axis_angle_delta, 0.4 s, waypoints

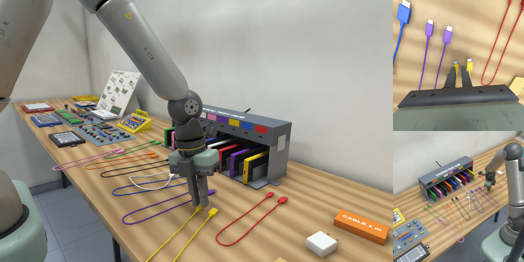R 436 -211 26, 6 -17 -98, 33 -92 18, 13. Base. Camera 89 -596 344, 63 73 -28, 76 -65 1

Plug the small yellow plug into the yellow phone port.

position: -0.1 0.3 -0.9; rotation: -0.70 -0.71 0.14 0.3
base: 0.0 0.0 0.0
